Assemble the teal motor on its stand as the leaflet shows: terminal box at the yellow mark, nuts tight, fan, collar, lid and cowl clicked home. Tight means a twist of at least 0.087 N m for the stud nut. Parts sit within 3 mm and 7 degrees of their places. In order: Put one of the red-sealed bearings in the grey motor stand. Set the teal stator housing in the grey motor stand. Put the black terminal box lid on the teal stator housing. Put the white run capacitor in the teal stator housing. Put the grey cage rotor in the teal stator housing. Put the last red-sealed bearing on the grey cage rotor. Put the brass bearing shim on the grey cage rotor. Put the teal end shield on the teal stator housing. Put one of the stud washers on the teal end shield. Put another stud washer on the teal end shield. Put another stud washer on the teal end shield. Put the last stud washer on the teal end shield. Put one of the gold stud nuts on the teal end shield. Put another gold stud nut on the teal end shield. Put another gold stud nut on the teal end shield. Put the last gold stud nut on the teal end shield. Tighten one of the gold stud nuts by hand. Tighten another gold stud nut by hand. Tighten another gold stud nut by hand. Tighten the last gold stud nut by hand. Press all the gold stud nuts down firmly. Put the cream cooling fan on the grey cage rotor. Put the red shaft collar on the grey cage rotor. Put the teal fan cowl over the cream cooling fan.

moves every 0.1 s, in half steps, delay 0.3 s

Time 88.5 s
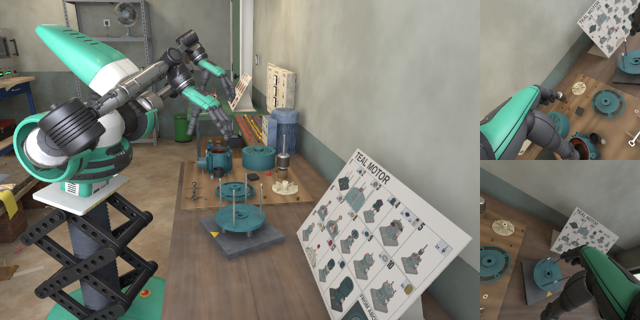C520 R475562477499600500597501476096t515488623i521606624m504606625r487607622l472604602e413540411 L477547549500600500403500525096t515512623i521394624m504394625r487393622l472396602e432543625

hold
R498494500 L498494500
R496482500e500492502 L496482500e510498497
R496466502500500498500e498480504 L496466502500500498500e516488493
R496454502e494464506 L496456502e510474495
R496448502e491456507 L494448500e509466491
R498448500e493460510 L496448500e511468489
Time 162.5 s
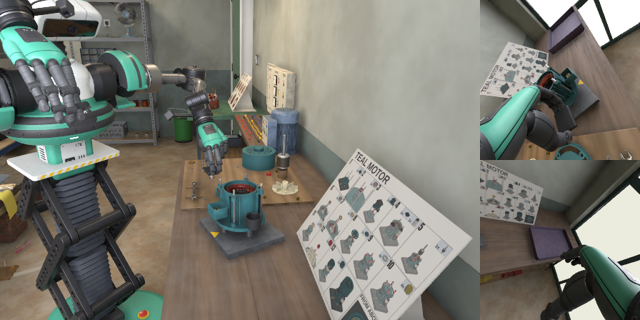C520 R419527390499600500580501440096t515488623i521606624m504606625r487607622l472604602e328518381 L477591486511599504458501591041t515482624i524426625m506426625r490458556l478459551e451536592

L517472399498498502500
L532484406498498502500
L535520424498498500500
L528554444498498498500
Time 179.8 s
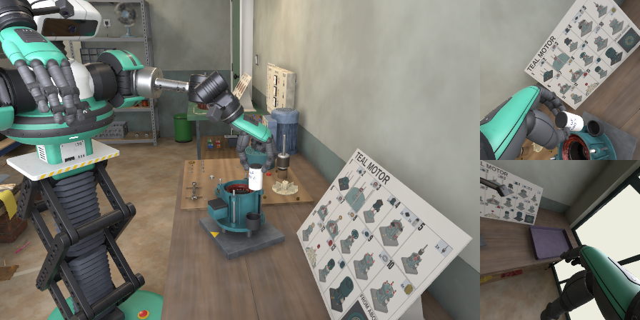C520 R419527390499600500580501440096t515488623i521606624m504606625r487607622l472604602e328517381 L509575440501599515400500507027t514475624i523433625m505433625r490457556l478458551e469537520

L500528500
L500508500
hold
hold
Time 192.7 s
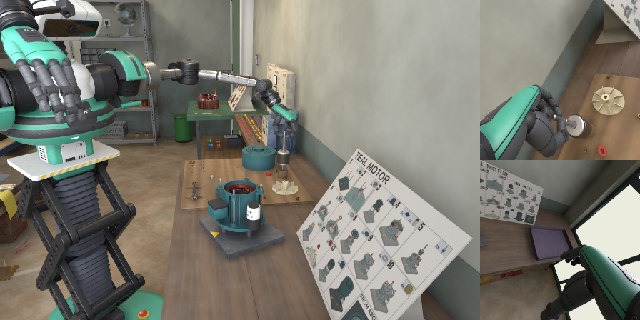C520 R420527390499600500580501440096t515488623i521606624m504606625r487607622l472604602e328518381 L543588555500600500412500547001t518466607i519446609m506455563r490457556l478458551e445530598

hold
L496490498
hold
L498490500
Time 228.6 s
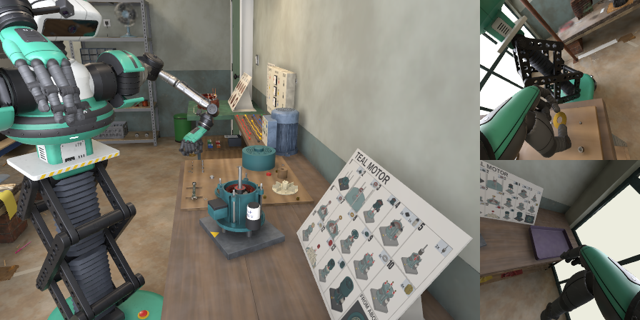C520 R419527390499600500580501440096t515488623i521606624m504606625r487607622l472604602e328518381 L448619588501600501584499555014t517474607i518435608m506455565r490458558l478459552e403526614

L536470408500490500500
L534470410500490500500
L534470410498490500500
L536470410498490500500
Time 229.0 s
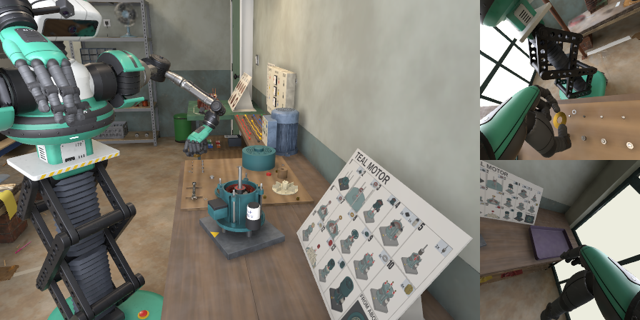C520 R419527390499600500580501440096t515488623i521606624m504606625r487607622l472604602e328518381 L455612568500600501579499561014t517474607i518435608m506455565r490458558l478459552e411528613

L536470410500488500500
L534472410500488500500
L534472408500490500500
L536470410500490500500
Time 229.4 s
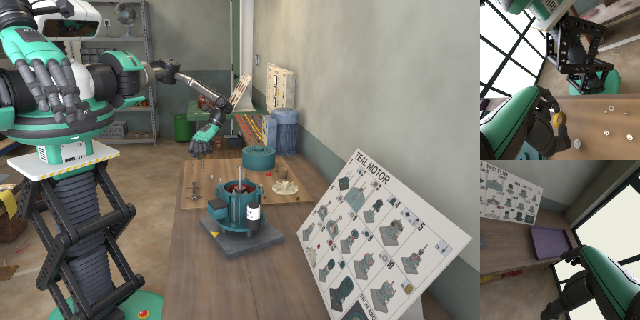C520 R419527390499600500580501440096t515488623i521606624m504606625r487607622l472604602e328518381 L463606548500600501574499567014t517474607i518435608m506455565r490458558l478459552e424531610

L536470410498490500500
L534472410498490500500
L534472410500490498500
L536470410500490498500
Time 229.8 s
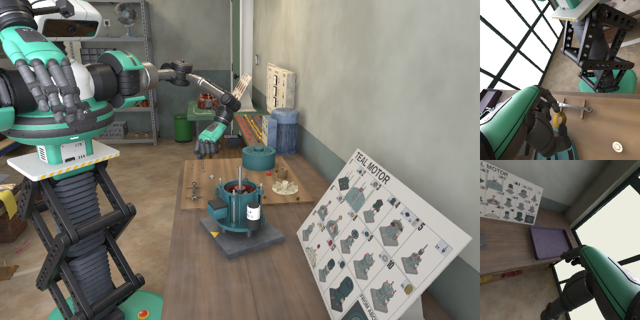C520 R419527390499600500580501440096t515488623i521606624m504606625r487607622l472604602e328518381 L471599528499600502569499573014t517474607i518435608m506455565r490458558l478459552e438532603

L536470408500490500500
L536470408500490500500e554492435
L536472410500490498500e549488433
L536470410500490498500e543488433
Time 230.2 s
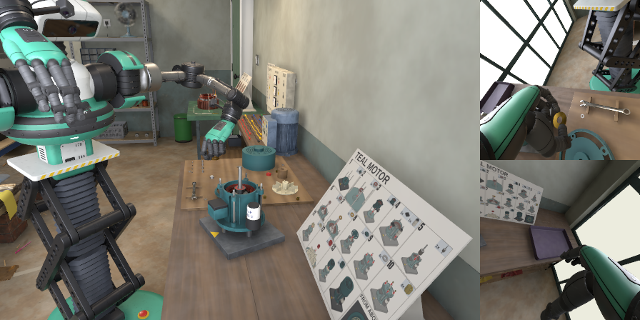C520 R419527390499600500580501440096t515488623i521606624m504606625r487607622l472604602e328518381 L479593508499600502563499578014t517474607i518435608m506455565r490458558l478459552e452533592

L534472410500488500500
L536472410500488498500
L536470410498490498500
L534470412498490498500
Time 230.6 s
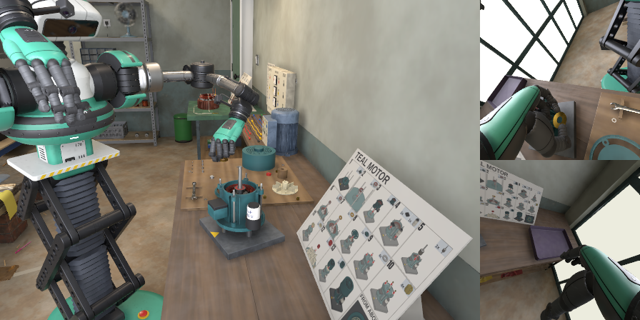C520 R419527390499600500580501440096t515488623i521606624m504606625r487607622l472604602e328518381 L487587488498600503557499582014t517474607i518435608m506455565r490458558l478459552e463531576

L531474418500490500500
L526480436500492498500e512488435
L519486455e505490456
L511492479498498498500e501496480
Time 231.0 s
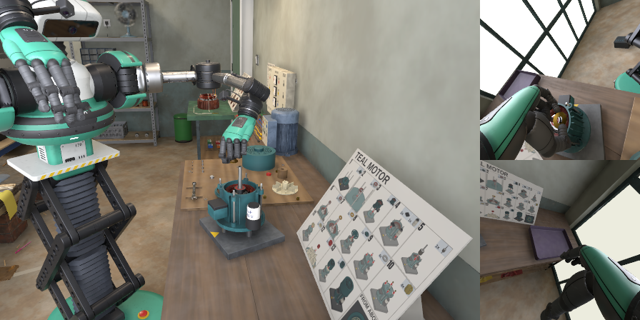C520 R419527390499600500580501440096t515488623i521606624m504606625r487607622l472604602e328518381 L494580468498600503550499587014t517474607i518435608m506455565r490458558l478459552e470529559

Le500498496
hold
hold
L500498502498500498500
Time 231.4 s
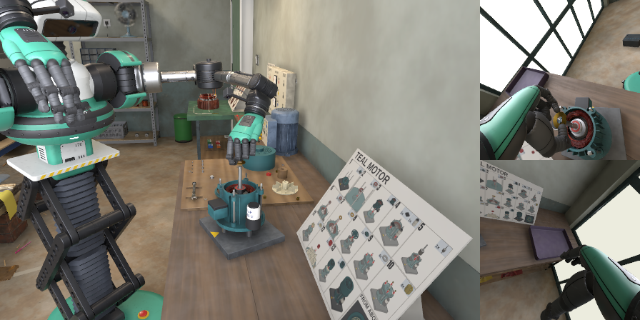C520 R419527390499600501580501440096t515488623i521606624m504606625r487607622l472604602e328518381 L499577457498600503547499588014t517474607i518435608m506455565r490458558l478459552e472528548

L498498504494500498500t498498498i501505497r500499500
L498500504494500498500
L498506504494500498500
L500516502
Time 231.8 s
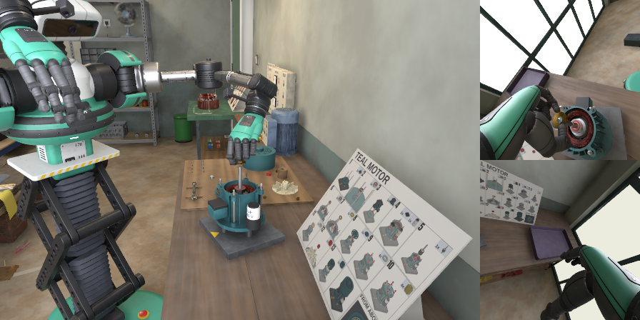C520 R419527390499600500580501440096t515488623i521606624m504606625r487607622l472604602e328518381 L499577458499600502546499589014t517474607i518435608m506455565r490458558l478459552e472528548

L500526500
L500532498
L500536500
L500542500
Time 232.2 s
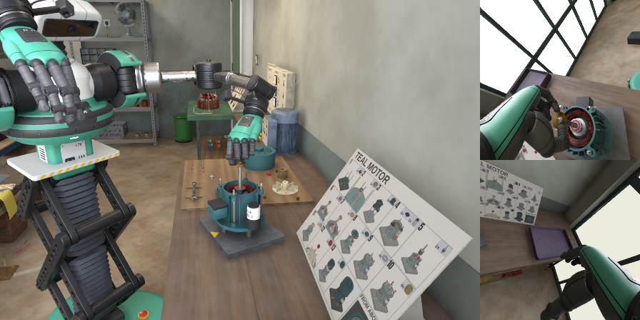C520 R419527390499600500580501440096t515488623i521606624m504606625r487607622l472604602e328518381 L499578458500600498546502589014t516474607i518434608m506455565r490458558l478459552e472529551

L500544500
L498544502
L498552504e500512496
L500538502
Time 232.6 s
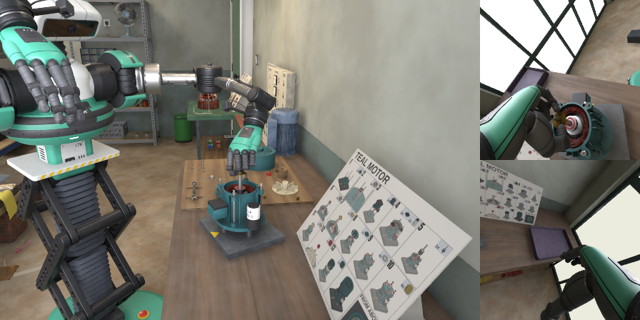C520 R419527390499600501580501440096t515488623i521606624m504606625r487607622l472604602e328518381 L499586458500600498546502589014t516474607i518435608m506455564r490458558l478459552e472532551

L498524502
L498512502
hold
hold
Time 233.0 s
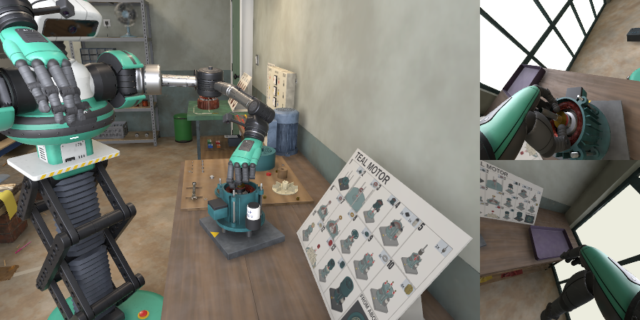C520 R420527390499600501580501440096t515488623i521606624m504606625r487607622l472604602e328518381 L499595458500600498546502589014t516474607i518435607m506455564r490458558l478459552e472535549

L498504502
hold
hold
hold
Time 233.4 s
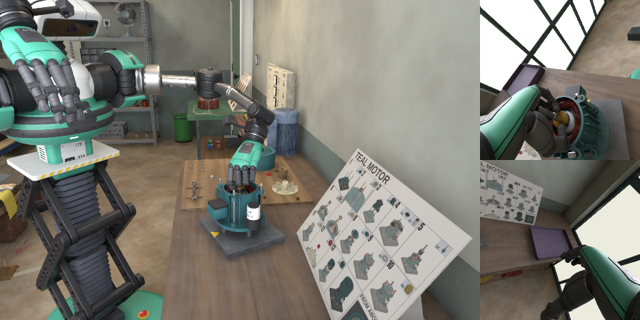C520 R419527390499600501580501440096t515488623i521606624m504606625r487607622l472604602e328518381 L499596458500600498546502589014t516474607i518435607m506455564r490458558l478459552e472535549

Lt500498499
hold
hold
hold
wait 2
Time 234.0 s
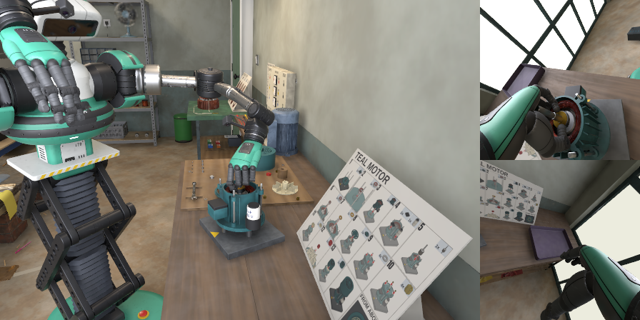C520 R419527390499600501580501440096t515488623i521606624m504606625r487607622l472604602e328518381 L499596458500600498546502589014t516474607i518434607m506455564r490458558l478459552e472535549

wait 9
Lt501498499
hold
hold
hold
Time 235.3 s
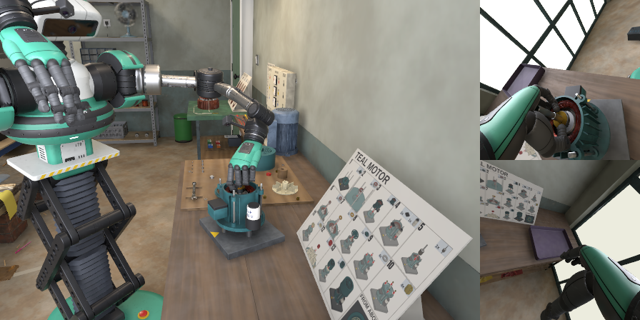C520 R419527390499600501580501440096t515488623i521606624m504606625r487607622l472604602e328518381 L499596458500600498546502589014t516474607i518434607m506455564r490458558l478459552e472535549

hold
hold
hold
hold
hold
